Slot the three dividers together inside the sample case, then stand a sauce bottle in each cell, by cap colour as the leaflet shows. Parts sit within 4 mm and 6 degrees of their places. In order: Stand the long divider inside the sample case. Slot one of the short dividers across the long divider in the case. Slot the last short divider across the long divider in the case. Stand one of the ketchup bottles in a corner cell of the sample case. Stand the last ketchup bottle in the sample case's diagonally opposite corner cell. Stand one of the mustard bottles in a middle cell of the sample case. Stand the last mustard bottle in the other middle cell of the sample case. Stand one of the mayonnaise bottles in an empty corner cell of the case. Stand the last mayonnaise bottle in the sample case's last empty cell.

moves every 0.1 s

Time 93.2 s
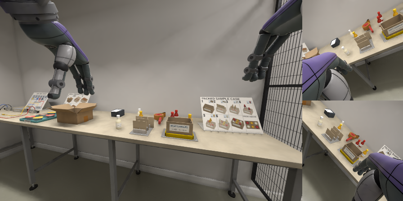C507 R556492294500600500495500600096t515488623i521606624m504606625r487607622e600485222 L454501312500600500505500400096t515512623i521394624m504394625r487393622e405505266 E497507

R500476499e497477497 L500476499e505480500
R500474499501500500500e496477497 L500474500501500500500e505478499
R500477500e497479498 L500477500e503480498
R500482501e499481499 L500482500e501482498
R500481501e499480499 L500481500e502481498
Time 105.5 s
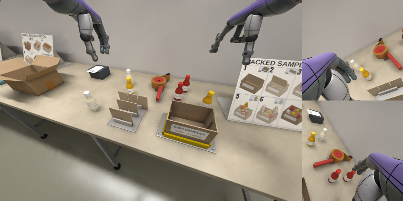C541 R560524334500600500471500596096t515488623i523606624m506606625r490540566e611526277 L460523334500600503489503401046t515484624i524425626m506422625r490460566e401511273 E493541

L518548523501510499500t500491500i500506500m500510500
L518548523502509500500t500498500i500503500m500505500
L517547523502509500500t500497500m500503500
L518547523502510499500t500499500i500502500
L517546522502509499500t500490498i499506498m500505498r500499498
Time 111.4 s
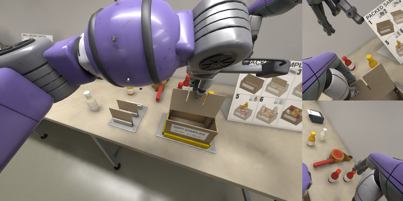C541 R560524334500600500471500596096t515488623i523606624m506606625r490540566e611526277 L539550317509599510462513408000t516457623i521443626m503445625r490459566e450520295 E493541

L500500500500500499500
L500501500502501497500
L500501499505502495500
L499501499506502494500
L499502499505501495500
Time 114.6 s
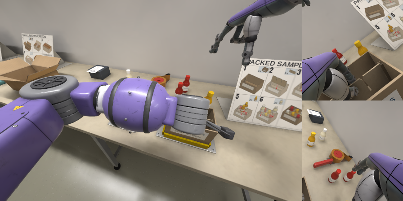C541 R560524334500600500471500596096t515488623i523606624m506606625r490540566e611526277 L540579316513597519459523412000t516457623i521443626m503445625r490459566e448537295 E493541

L500499500i500499500m500499500
L500497500t500501500i500498500m500498500
L500487500t500501500i499497500m500497500
L500476500t500502500i499497500m500497500
L499464500t500510500i500491499m500491500e499478501
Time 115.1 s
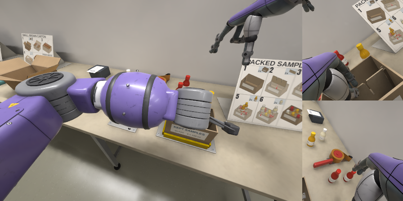C541 R560524334500600500472500596096t515488623i523606624m506606625r490540566e611526277 L540574316513597519459523412004t516460623i520440627m503442625r490459566e448534296 E493541

L496454501t499513501i502491499m502491500e497471500
L487454505i503494499e488473498
L476460509499499501500t500506501m502497500
L463472513498499502500i502500500
L454485516497499502500t500502500
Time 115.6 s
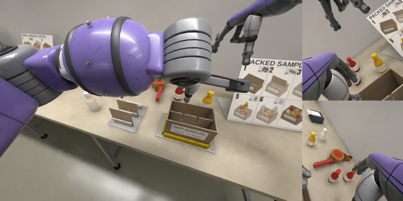C541 R560524334500600500471500596096t515488623i523606624m506606625r490540566e611526277 L529552320511598518459521411026t515473624i523432625m506432625r490459566e438522294 E493541

L451495517497499502500
L449499518497499502500e455501485
L449500517497499502500
L450500517497499502500
L450501517497499502500
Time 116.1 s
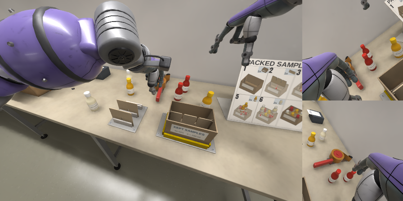C541 R560524334500600500471500596096t515488623i523606624m506606625r490540566e611526277 L502551329508599513460515410027t515474624i524432625m506432625r490459566e415524286 E493541

L451500517497499502500
L451500518498499502500
L450501518498499502500e474502480
L452507517497499502500e477503481
L455514515498499502500e481508483
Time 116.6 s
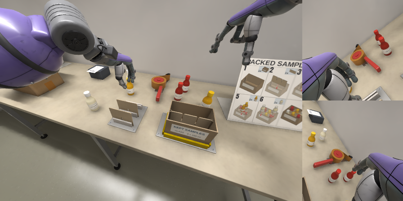C541 R560524334500600500472500596096t515488623i523606624m506606625r490540566e611526277 L474552339504600508461509408027t515474624i524432625m506432625r490459566e400526275 E493541

L470529510499500502500e485514486
L485544506499500501500
L495549502
L499547500
L500535500
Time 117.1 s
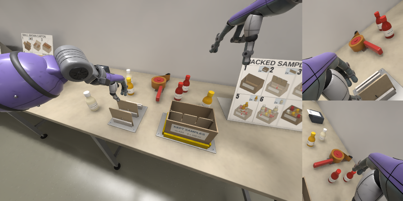C541 R560524334500600500471500596096t515488623i523606624m506606625r490540566e611526277 L465573342503600507461507408027t515474624i524432625m506432625r490459566e395537270 E493541

L500525500
L500512500
hold
hold
Lt501493500i497507500m498507500
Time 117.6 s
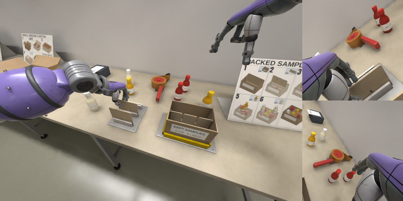C541 R560524334500600500471500596096t515488623i523606624m506606625r490540566e611526277 L465580342503600507461507408027t515474624i524432625m506432625r490459566e395540270 E493541

Lt502483499i498508500m498509501
Li498508500m499509501
Li499509500m500508500
hold
Lt500498500
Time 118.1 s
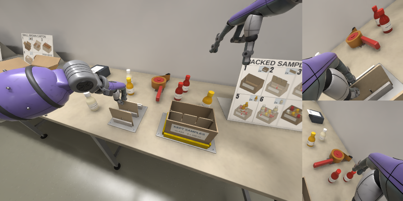C541 R560524334500600500471500596096t515488623i523606624m506606625r490540566e611526277 L465580342503600507461507408000t517459624i521444626m504444626r490459566e395540270 E493541

Lt499496499i500505498m500503498
Lt499493498i500505498m500503498
Lt499491498m500504498
Lt499489497
Lt499488495
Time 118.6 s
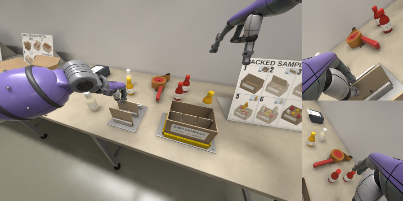C541 R560524334500600500471500596096t515488623i523606624m506606625r490540566e611526277 L465580342503600507461507408000t516458624i521444626m504445625r490459566e395540270 E493541

Lt499488494m501505498
R502501500t500503501i500494501m500497500 L500499500
R511504499500503500500t500508501i500489501m500492500 L500490500
R522507497500506500500t500512501i501486501m500488500 L501478500e500487502
R533510496500509500500t500511500i501488500m500488500 L501465500e502480504
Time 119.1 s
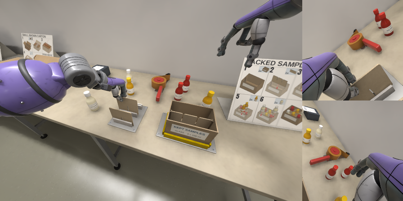C541 R567526333500600500477500597081t515498624i524592626m506596625r490540566e613527273 L465574342503600507461507408000t516457623i521444626m504445626r490459566e395538270 E493541

R539513495500511500500t500511500i500489500m500488500 L502455500e503478505
R534511496500509500500t500512500i500489500m500488500 L507451500500504500500e508478509
R524508497500507500500t500513500i500496500m500488500 L515452501499508500500e512478512
R512504499t500505500i500495500m500495500 L528461502499514499500e517482516
R504502500t500504500m500495500 L540472502499520498500
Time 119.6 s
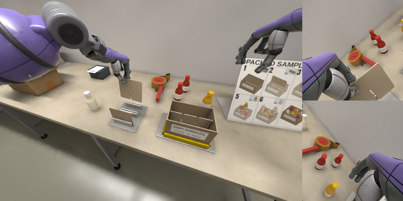C541 R580531331500600500490500600053t515513624i524581626m506581625r490540566e620528261 L473552342504600506450507414000t516457623i521443626m504445626r490459566e400526276 E493541

Rt500499500i500499500m500499500 L544486503498522498500
Rt500510499i500496499m500494499r500500499 L546493503498523498500
Rt500501500i500499500m500499500r500499500 L547499500499524498500
Rt500506500i500496500m500496500r500500499 L546500498499524498500
Rt500498500i500501500m500501500r500500501 L547501496498524498500
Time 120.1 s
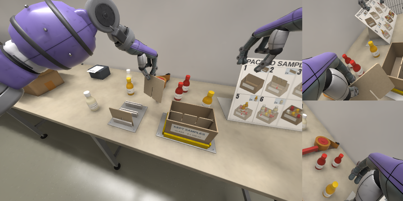C541 R580530331500600500490500600043t515518624i524576625m506576625r490540565e620528261 L501547342509600498415507447000t516457623i521443626m504445626r490459566e418527288 E493541

L546500493499524498500e537501515
L544500490499524498500
L543500488499524498500
L543501485498524498500
L542500483499523498500
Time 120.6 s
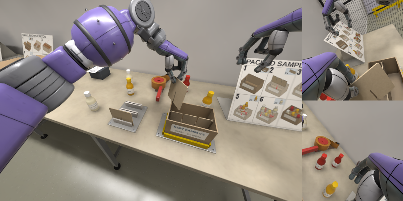C541 R580531331500600500490500600046t515516624i524578625m506577625r490540566e620528261 L525547335510599491401509491000t516457623i521443626m504445626r490459566e441528295 E493541

L541500480499523498500e542494503
L541500478498524498500e545486500
L540500478498524498500e547481496
L537502480499521498500e546483493
L527507486500515499500e536489493
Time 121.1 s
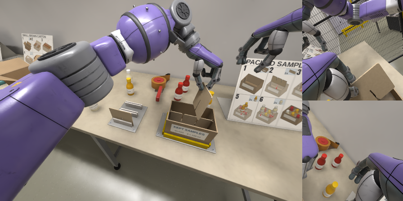C541 R580531331500600500490500599046t515516624i524578625m506577625r490540566e620528261 L546548323508598484406513532000t516457623i521443626m504445626r490459566e467521294 E493541

L515511492500508499500e520497496
Re500500500 L506508497500504499500e509500499
hold
hold
hold
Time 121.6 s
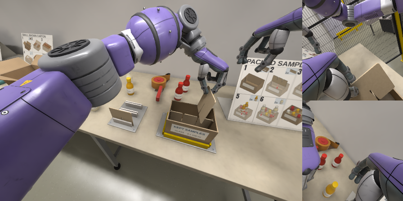C541 R580530331500600500490500600046t515516624i524578625m506577625r490540566e620528261 L549550322508598484408514537000t516457623i521443626m504445626r490459566e472520293 E493541

L499500500500500498500
L498501501500501495500
L497501501500501494500e489502504
L497501501501501494500
L498500500501501495500
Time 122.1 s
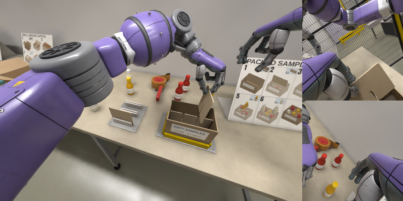C541 R580530331500600500490500599046t515516624i524578625m506577625r490540566e620528261 L548550322516597484410521539000t516457623i521443626m504445626r490459566e467521294 E493541

L498501500500501496500
L499504500500501497500
L500508501
L501508502
L501506503
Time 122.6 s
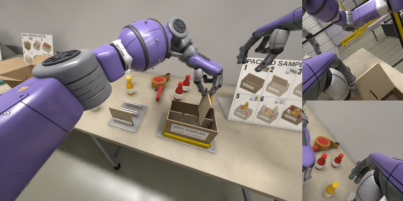C541 R580530331500600500490500599046t515516624i524578625m506577625r490540566e620528261 L548553322520597484412524540000t516457623i521443626m504445626r490459566e465524295 E493541

L501505502
L500506500
L498507496504500499500
L497506492508500498500
L497503493506500498500
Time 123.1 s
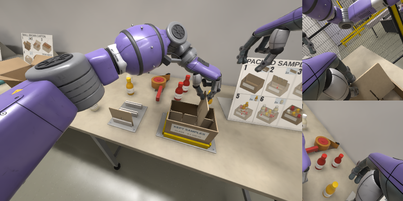C541 R580530331500600500490500599046t515516624i524578625m506577625r490540566e620528261 L548556321521597491412523542000t516457623i521443626m504445626r490459566e461526295 E493541

hold
hold
L501500501500500500500
L500502500
L500510500500500499500e497502500
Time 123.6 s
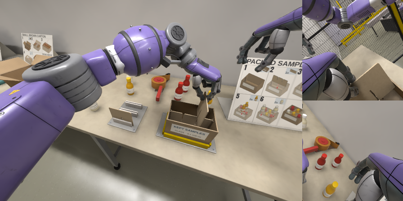C541 R580530331500600500490500599046t515516624i524578625m506577625r490540566e620528261 L548557321522597492412523542000t516457623i521443626m504445626r490459566e459526296 E493541

L500520501
L500529501
L500536500
L500535500
L500531500
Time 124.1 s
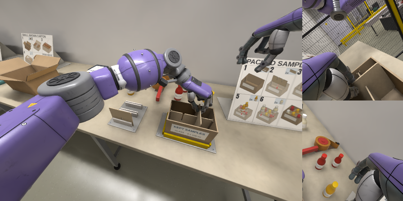C541 R580530331500600500490500599046t515516624i524578625m506577625r490540566e620528261 L548574321523597492412524542000t516457623i521443626m504445626r490459566e458535296 E493541

L500522500
L500512500501500500500
L500505500e499499500
hold
L500501500
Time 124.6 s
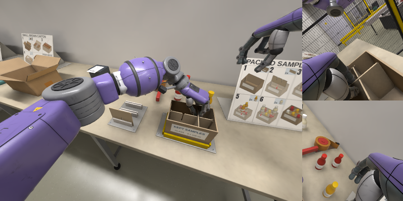C541 R580530331500600500490500599046t515516624i524578625m506577625r490540566e620528261 L548579321523597492412524542000t516457623i521443626m504445626r490459566e458538295 E493541

hold
Lt498500500i500504499m500501500
L500500500t499500500i500502500m500501500
Lt500500499i500499500m500499500
L500499500t500500499
L500496500t500501500i499498500m500498500
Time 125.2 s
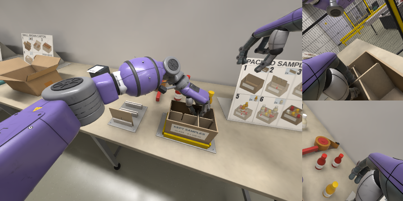C541 R580530331500600500490500599046t515516624i524578625m506577625r490540566e620528261 L548579321523597492412524542001t516459623i521442626m504443626r490459566e458538295 E493541

L500486500t500502500i499497500m500497500
L500474500t500506501i500494500m500494500
L499461500500499500500t499513501i501491499m501490499
L495452500499497500500t499512501i502493499e494471501
L483453501499491501500m501495500e475469499
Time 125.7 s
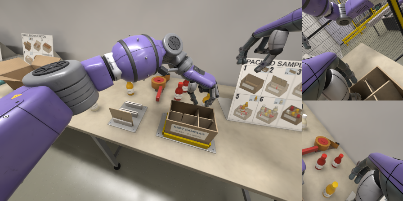C541 R580531331500600500490500599046t515516624i524578625m506577625r490540566e620528261 L546560321523597493411524538023t515471624i522433625m505433625r490459566e456529296 E493541

L469461502499484502500t500504500i502499500m501498500e457472497
L458476502499479502500e443479492
L454489503498476502500e441482487
L453496503498475502500e445480482
L452499503498474502500
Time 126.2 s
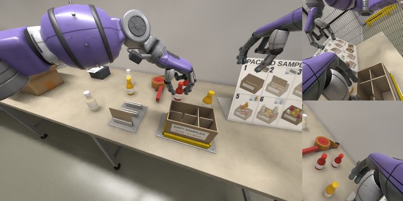C541 R580530331500600500490500599046t515516624i524578625m506577625r490540566e620528261 L522551323520598500402520497027t515474624i524432626m506432625r490459566e428516290 E493541

L452500503498474503500
L452500503498475503500
L453500503498475503500e465478470
L453500503498474503500e470477469
L454499503498475503500e473481469
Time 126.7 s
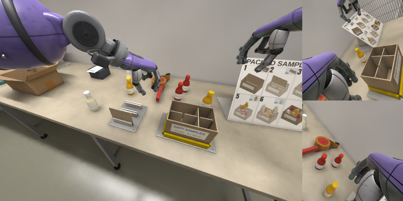C541 R580530331500600500490500599046t515516624i524578625m506577625r490540566e620528261 L498551325514599505413515454027t515474624i524432626m506432625r490459566e405505274 E493541

L453499503498475503500e477484470
L454500503498475503500e479490472
L454501503498475503500e480499476
L453504504498474503500e481505479
L455510504499475503500e483513484
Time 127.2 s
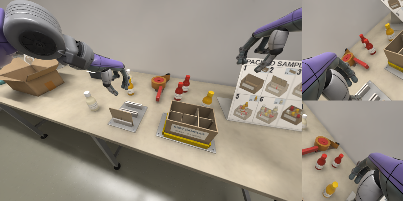C541 R580530331500600500490500599046t515516624i524578625m506577625r490540566e620528261 L472551327507600507444510418027t515474624i524432626m506432625r490459566e393502260 E493541

L465527503499481503500e486521492
L479543502499489502500e492522500
L490551501499494501500e496519504
L498550500
L501540499
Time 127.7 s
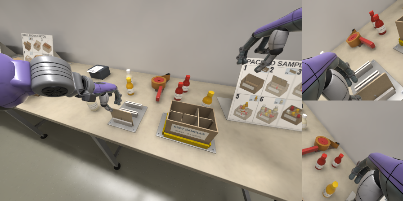C541 R580530331500600500490500599046t515516624i524578625m506577625r490540566e620528261 L461575327503600507462507408027t515474624i524432626m506432625r490459566e389513259 E493541

L501527499
L500513500
hold
L500500500
hold
Lt501494501i497507500m498507500
Lt502483499i498508500m498509501
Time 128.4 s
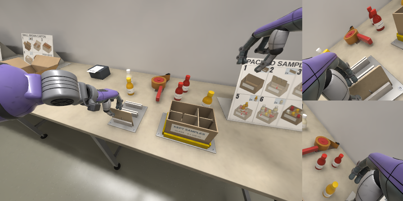C541 R580530331500600500490500599046t515516624i524578625m506577625r490540566e620528261 L461580327503600507462507408024t515473624i523434626m506433625r490459566e389517261 E493541

Li499508500m498510501
Li500508500m500508500
Lm500505499
Lt499498500m500503499
Lt499496499i499506498m500504498
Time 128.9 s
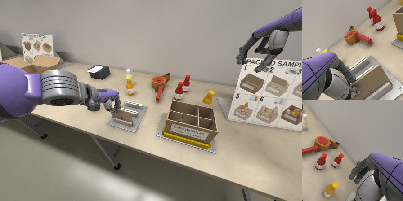C541 R580530331500600500490500599046t515516624i524578625m506577625r490540566e620528261 L461580327503600507462507408000t517459624i522443626m504444626r490459566e389517261 E493541

Lt499494499i499506498m500505498
Lt499492498m500505497
Lt499490497m500505497
Lt499489496
Lt499488495m501505498
hold
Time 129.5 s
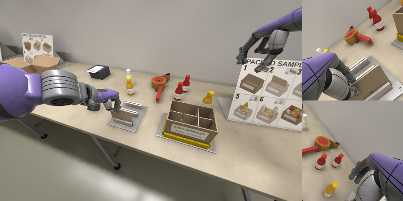C541 R580530331500600500490500599046t515516624i524578625m506577625r490540566e620528261 L461580327503600507461507408000t516458624i521444626m504445625r490459566e389517261 E493541

L500498500
L500490500
L500479500
L500466500e501481494
L501456501500501500500
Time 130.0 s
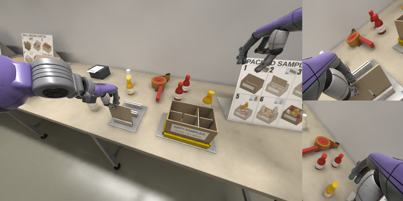C541 R580530331500600500490500599046t515516624i524578625m506577625r490540566e620528261 L461571327503600507462508408000t516457624i521444626m504445626r490459566e389513259 E493541

L507452502500504500500
L514453504499508500500
L525460508499514499500
L534472511498519499500
L540484513498523498500e524495527
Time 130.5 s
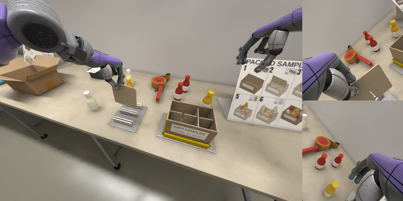C541 R580531331500600500490500599046t515516624i524578625m506577625r490540566e620528261 L469550330505600505447507416000t516457623i521443626m504445625r490459566e395504264 E493541

L542494513499524498500
L542498511499524498500
L541500508499524497500
L540501506499524497500
L539500503499523498500e533512526
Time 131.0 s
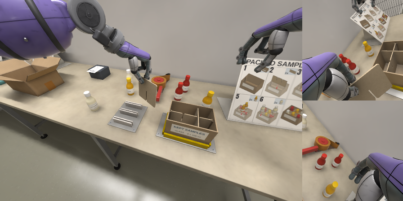C541 R580530331500600500490500600046t515516624i524578625m506577625r490540566e620528261 L494547335510600498413507451000t516457623i521443626m504445625r490459566e411509280 E493541

L539500500499524498500e536510524
L538500498499524498500
L537501495499523498500
L538501492499524498500
L537500490499524498500
